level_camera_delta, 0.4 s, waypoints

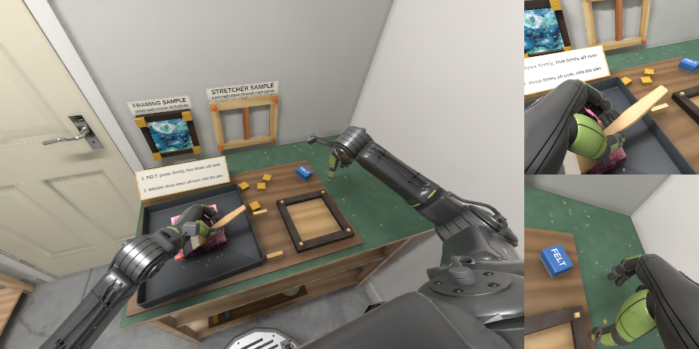R 248 484 506, 0 100 0, 39 0 92, 72, tips 15 3 124, 24 90 126, 6 90 126, -10 40 66, -22 39 59. L -128 501 300, 54 81 25, 24 13 -96, 15, tips 17 -31 124, 21 -63 125, 5 -59 125, -12 -56 121, -27 -84 110. Base. Camera 1429, 0 70 71, 100 0 0

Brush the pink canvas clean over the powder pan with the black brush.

R502501502500500500501t500499500i500501500m500500500r500500500l500500500 L596501540500500500486t500465484i499516494m500512494r501505498l500500500 B500500500
